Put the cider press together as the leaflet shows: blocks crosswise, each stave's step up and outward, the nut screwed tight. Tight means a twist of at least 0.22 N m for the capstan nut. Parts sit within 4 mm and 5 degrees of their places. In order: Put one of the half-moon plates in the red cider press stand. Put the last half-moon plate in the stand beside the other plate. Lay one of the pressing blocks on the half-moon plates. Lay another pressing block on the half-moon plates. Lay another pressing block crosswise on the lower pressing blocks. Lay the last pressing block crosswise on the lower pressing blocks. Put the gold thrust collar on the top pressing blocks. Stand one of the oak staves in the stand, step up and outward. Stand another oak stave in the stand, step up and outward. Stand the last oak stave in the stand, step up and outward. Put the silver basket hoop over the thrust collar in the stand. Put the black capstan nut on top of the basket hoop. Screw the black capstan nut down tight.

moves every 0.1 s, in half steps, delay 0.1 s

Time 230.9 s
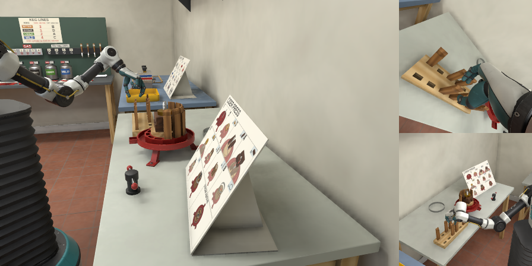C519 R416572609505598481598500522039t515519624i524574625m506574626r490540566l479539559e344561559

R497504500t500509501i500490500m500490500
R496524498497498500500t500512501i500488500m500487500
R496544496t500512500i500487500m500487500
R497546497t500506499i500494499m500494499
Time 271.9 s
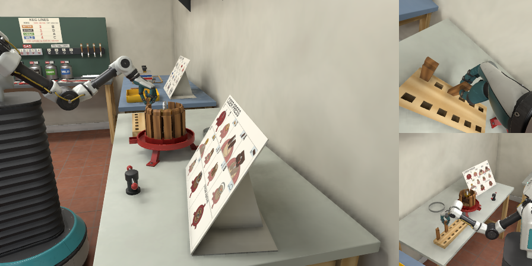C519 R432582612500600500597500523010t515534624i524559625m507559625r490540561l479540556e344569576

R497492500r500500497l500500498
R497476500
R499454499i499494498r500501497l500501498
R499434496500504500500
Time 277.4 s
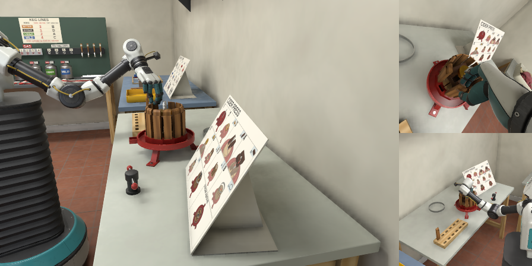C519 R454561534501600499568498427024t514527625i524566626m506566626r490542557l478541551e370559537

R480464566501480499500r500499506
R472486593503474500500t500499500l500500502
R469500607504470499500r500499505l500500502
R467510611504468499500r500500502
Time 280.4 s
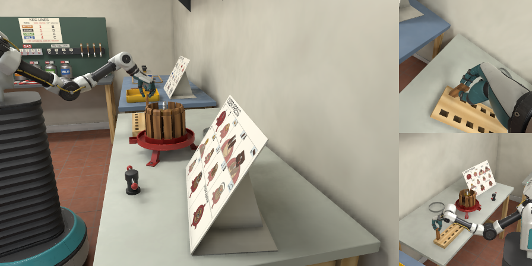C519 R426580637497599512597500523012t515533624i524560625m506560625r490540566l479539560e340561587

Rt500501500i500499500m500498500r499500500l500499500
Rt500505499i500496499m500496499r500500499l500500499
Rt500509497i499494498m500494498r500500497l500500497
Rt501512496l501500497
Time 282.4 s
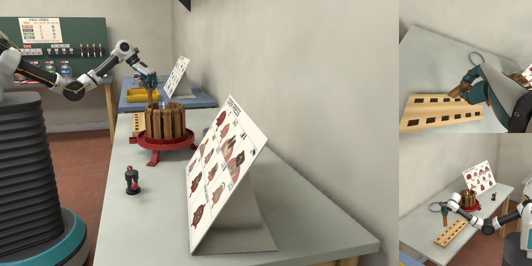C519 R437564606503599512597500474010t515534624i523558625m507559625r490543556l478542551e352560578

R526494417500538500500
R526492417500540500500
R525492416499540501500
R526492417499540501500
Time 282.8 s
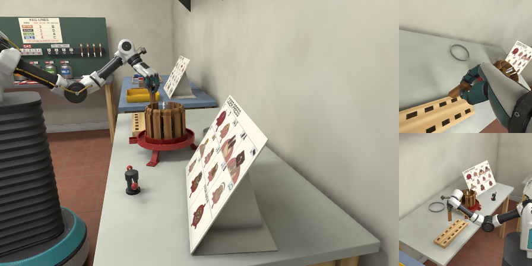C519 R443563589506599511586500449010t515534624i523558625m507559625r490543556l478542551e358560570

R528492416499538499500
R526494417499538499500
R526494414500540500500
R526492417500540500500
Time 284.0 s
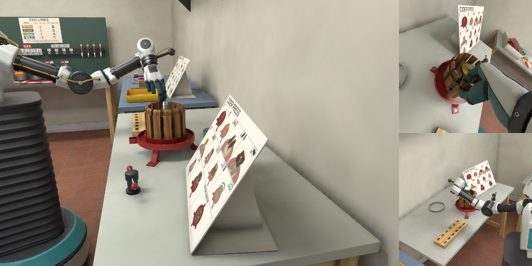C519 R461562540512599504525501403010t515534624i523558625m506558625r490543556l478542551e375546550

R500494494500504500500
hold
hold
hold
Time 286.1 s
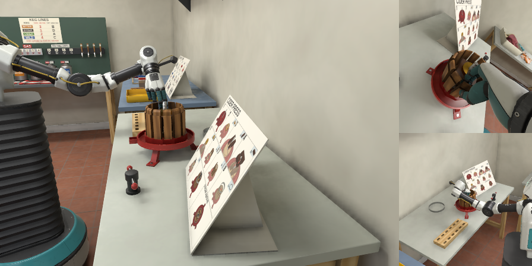C519 R462570538512599503522500403010t515534624i523558625m506558625r490543556l478542551e374548549

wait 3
R496496501
hold
Rt500509498i500496499m500495498
R497494500t500504499i500498499m500498499
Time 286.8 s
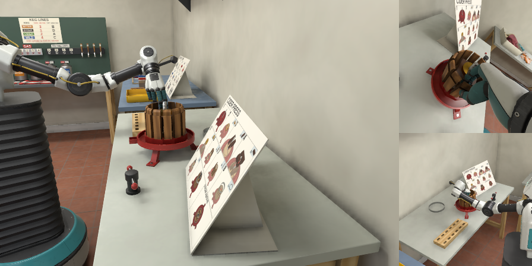C519 R462570538512599503522500403010t515534624i523558625m506558625r490543556l478542551e374548549

R497490500t500499500i500501500m500501500
R497480500t500497500i500503500m500503500
R496468501t500496500i500505500m500505500
R496450501499498499500t500486500i500514500m500515500r500498504l500498503
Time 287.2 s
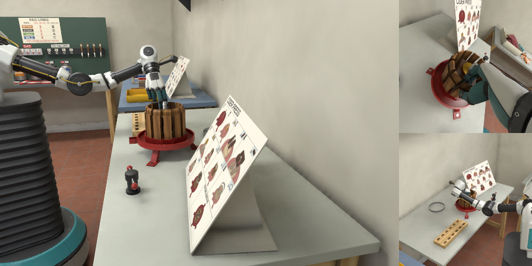C519 R462569538512599503522500403013t515532624i523560625m506560625r490543556l478542551e375548549

R496438501t500476500i500524500m500523500r500499504
R497434503499490501500t500467500i500533500m500530501r500498507l501498506
R500440503500482503500t501471499i500530500m500532500l501500504
R500450503500474503500t501480499r500500503l501500502
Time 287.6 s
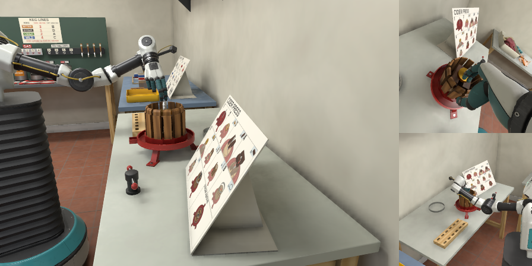C519 R462556538512599503527499404073t515502625i524591626m506589626r490541562l478540555e377542550

R498456504499468501500t500490498i500507499m500512499r500500502l500500502
R500464506499464501500i500503499r500500502
R500470506499466501500
R498478504500474503500r500500502l500500501
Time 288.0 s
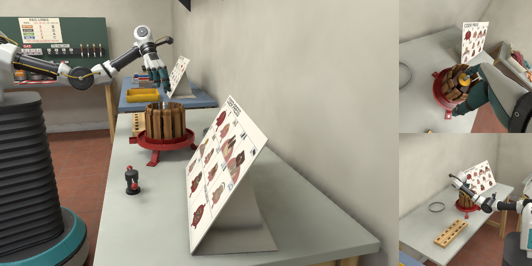C519 R462549539509599504548499412096t515488623i524603625m507606625r490541565l478540558e377542548

R497484503499482501500
R497488503500490500500
R497494503500496500500l501499501
hold
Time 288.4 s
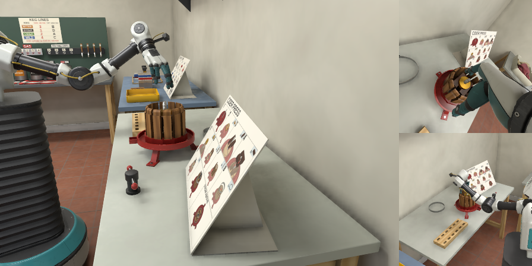C519 R462546539508600505558499418096t515488623i524604625m507606625r490541566l478540559e377542547

hold
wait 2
B502500500
B506499500
B513498500
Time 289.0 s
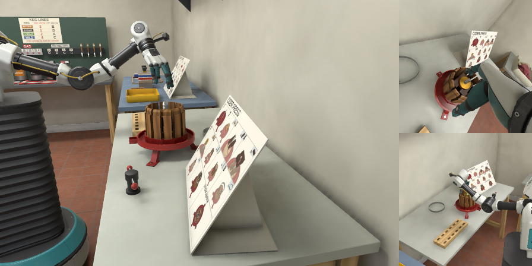C519 R463546540508600505558500419096t515488623i524604625m507606625r490541566l479539560e378542548

B521497500
B528496500
B534495501
B539494501
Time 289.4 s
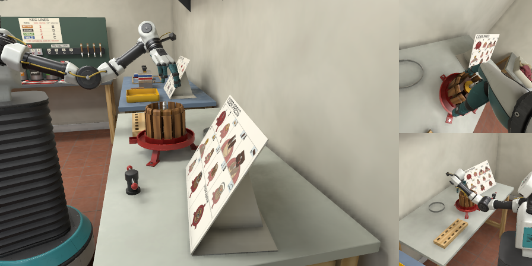C519 R471546544508600505558500419096t515488623i524604625m507606625r490541566l479539560e385542551

B542494500
B545493500
B547493501
B548493501
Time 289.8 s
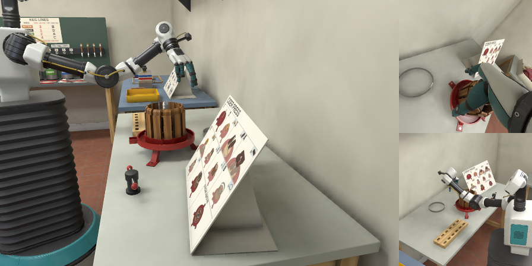C519 R490546553508600505558500419096t515488623i524604625m507606625r490541566l479539560e405542560

B546493500
B544493500
B542494501
B538495501
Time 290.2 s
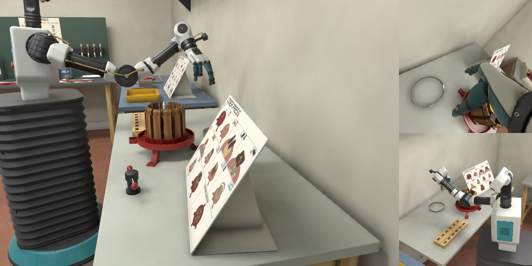C519 R507546560507600505558500419096t515488623i524604625m507606625r490541566l479539560e422542568

B532495500
B526496500
B520497500
B513498500
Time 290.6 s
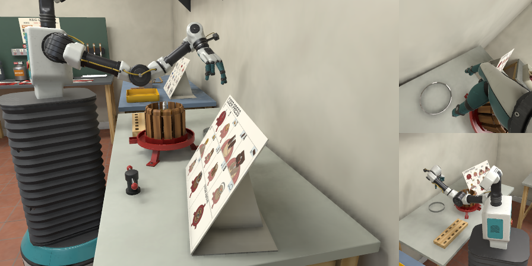C519 R518546566507600505558500419096t515488623i524604625m507606625r490541566l479539560e433542573

hold
hold
hold
R497496500
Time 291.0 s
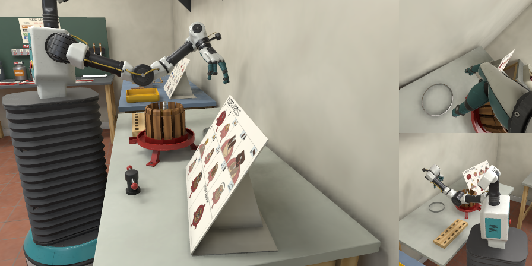C519 R518546566508600505558500419096t515488623i524604625m507606625r490541566l479539560e434542573

hold
hold
hold
hold
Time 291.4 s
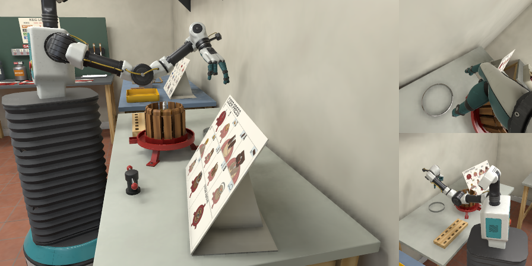C519 R519546566507600505558500419096t515488623i524604625m507606625r490541566l479539560e434542573

hold
hold
hold
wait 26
R497506503500494500500
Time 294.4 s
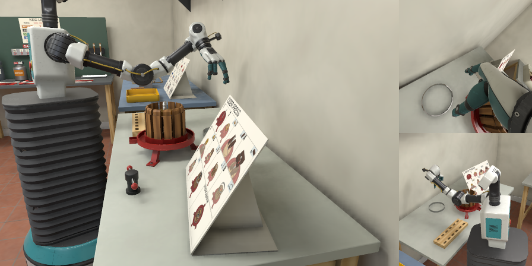C519 R519546566508600505558500419096t515488623i524604625m507606625r490541566l479539560e434542573

R497518503500486500500
R497534503499476501500
R500544503499470501500
R501554504499464501500
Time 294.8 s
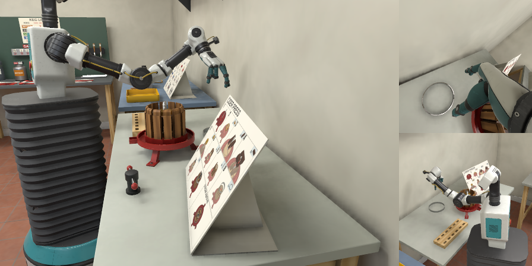C519 R519553567506600505570500428096t515488623i524604625m507606625r490541566l479539560e432548570

R501556504499462501500
R500556506499462501500
R500556506497462500500
R500558506497462500500
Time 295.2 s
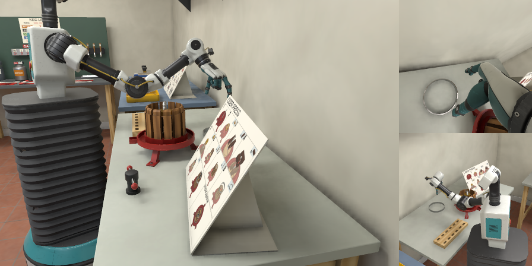C519 R520564567503600505585500447096t515488623i524604625m506606625r490541566l479539560e429555565

R500558506497462500500
R500556506499462501500
R500556506499462501500
R500556506497462500500
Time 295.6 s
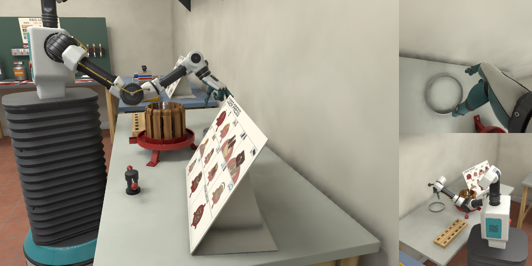C519 R520578569501600504597500476096t515488623i524604625m506606625r490541566l479539560e424563557

R500558506497462500500
R501560507497462500500
R500558506497462500500
R500558506497464500500
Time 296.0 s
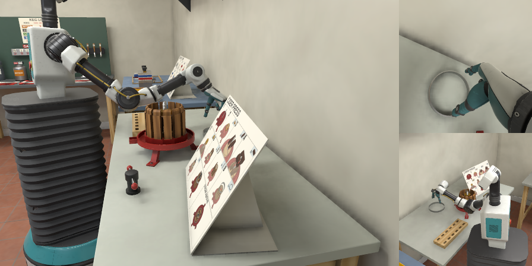C519 R521592570500600501600500503096t515488623i524604625m506606625r490541566l479539560e421566552

R498554504499468499500
R498544504499476499500
R497532503499484499500
R498514504
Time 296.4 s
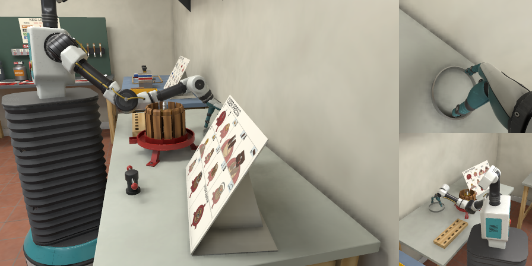C519 R521601570500600500598500520096t515488623i524604625m507606625r490541566l479539560e420567551

R496504501500498500500
R497496500
hold
hold
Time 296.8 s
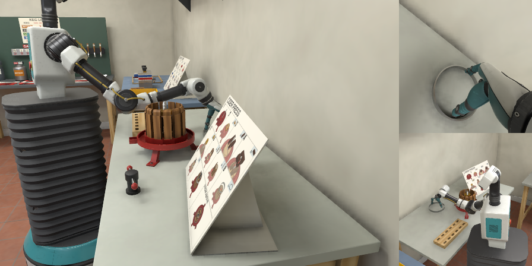C519 R521603570500600500598500522096t515488623i524604625m507606625r490541566l479539560e420568551

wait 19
R499508501501498499500
R497520503
R496526501
R497520503
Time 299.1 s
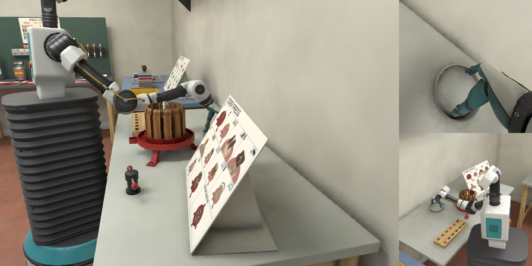C519 R521606571500600500597500523096t515488623i524604625m507606625r490541566l479539560e419568551

R497510500
hold
hold
hold
hold
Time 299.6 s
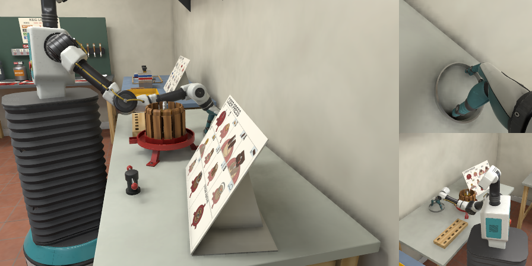C519 R521608571500600500597500523096t515488623i524604625m507606625r490541566l479539560e419569551

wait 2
Rt500499500i498509496m497509499
Rt499490496i499508497m498514497
Rt499489495i499507497m498513497
Ri501507496m500510497
Rt500489495i501509496m499510497
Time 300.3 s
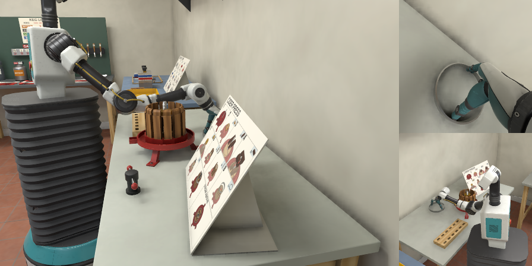C519 R521608571500600500597500523096t514482621i522612622m504617624r490541566l479539560e419569551

Ri501511494m499513495
Ri501511494m499517492
Rt501487493i501514491
Rt501484492m498516492
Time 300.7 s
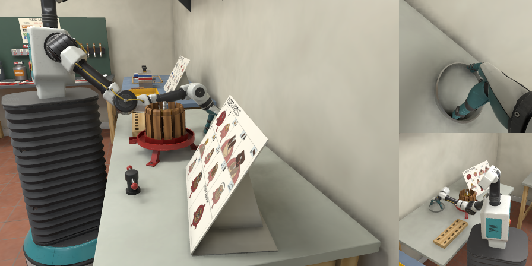C519 R521608570500600500597500523096t514486622i523620617m504621623r490541566l479539560e419569551

Rt501481490i501510493m498516491
hold
hold
hold
R499492501
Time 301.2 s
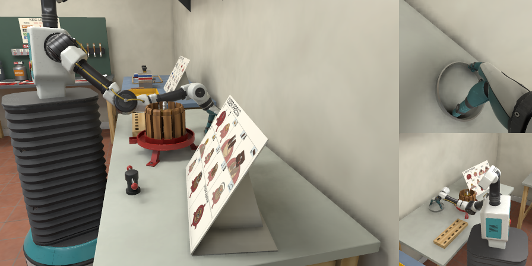C519 R521608571500600500597500523096t513487623i523622616m504623622r490541566l479539560e419569551

R499478501
R496458504
R490436518500496500500
R484420535500492500500
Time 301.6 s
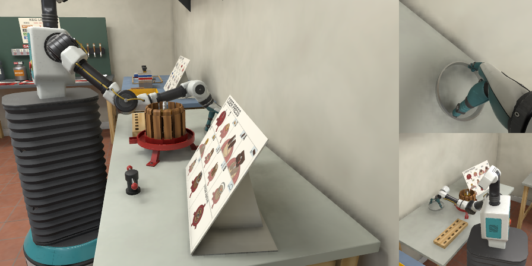C519 R521603571500600500597500523096t513488623i523622616m504623622r490541566l479539560e419568551

R480410549500490500500
R477408555500488500500
R476406556500488500500
R476408556500488500500
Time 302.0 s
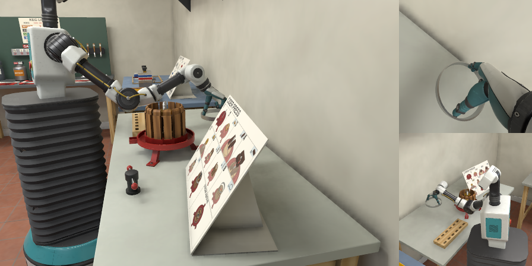C519 R517584583500600500595500531096t513488623i523622616m504623621r490541566l479539560e422565556

R476408556500488500500
R474408557500488500500
R474408557500488500500
R476408556500488500500
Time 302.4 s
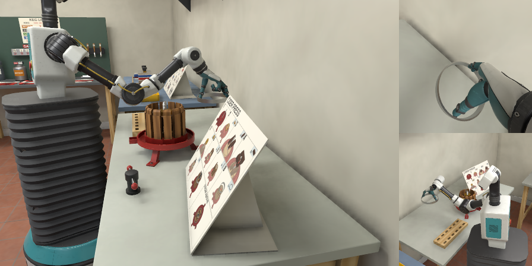C519 R512566594500600500592500539096t513488623i523622616m504623621r490541566l479539560e425560565

R479412553500488500500
R479420548500488500500
R482440536500492500500
R488458525500496500500
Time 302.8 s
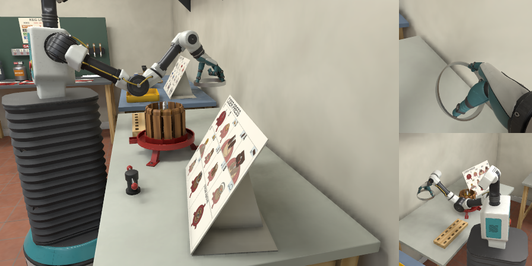C519 R508551604500600500589500546096t513488623i523622616m504623621r490541566l479539560e428553575

R493476513500498500500
hold
hold
hold
B497499497
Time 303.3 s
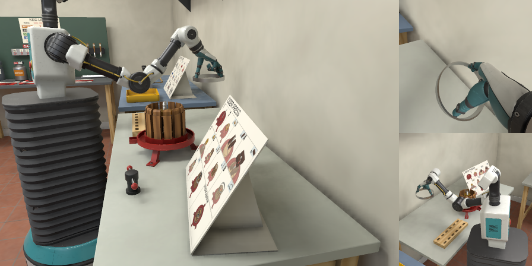C519 R508549605500600500588500547096t513488623i523622616m504623621r490541566l479539560e429551577

B489496488
B476492476
B464489464
B453486453
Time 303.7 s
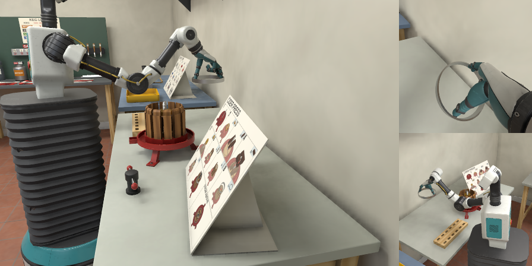C519 R506549597500600500590500544096t513488623i523622616m504623621r490541566l479539560e425551569

B446485446
B443484442
B443484442
B446484444
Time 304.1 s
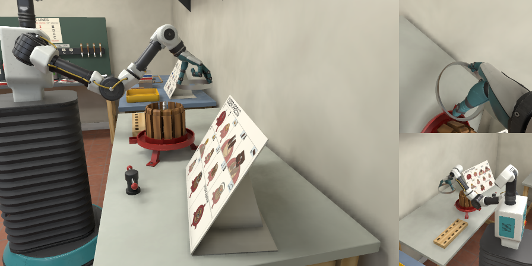C519 R486549546500600500596500528096t513488623i523622616m504623621r490541566l479539560e400551531

B453486452
B462489461
B473492473
B486496485
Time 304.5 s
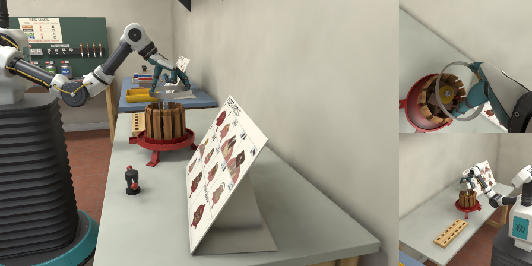C519 R466549512500600501599500515096t513488623i523622616m504623621r490541566l479539560e381551511

hold
hold
hold
hold
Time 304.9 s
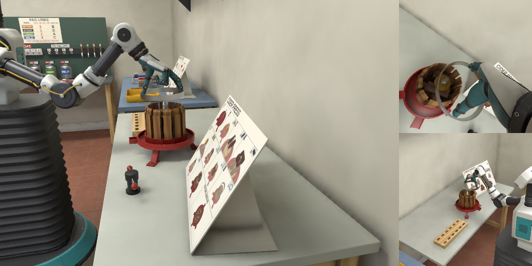C519 R464549509500600500599500514096t513488623i523622616m504623621r490541566l479539560e380551509

hold
hold
hold
hold
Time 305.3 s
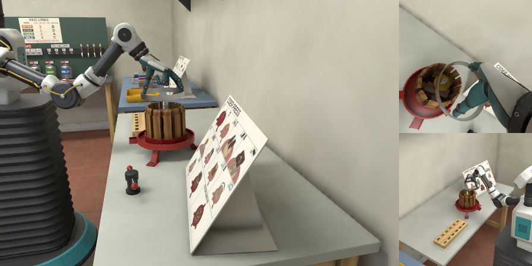C519 R464549508500600500599500514096t513488623i523622616m504623621r490541566l479539560e380551509

hold
hold
R495502515500498500500
R496514531500494500500
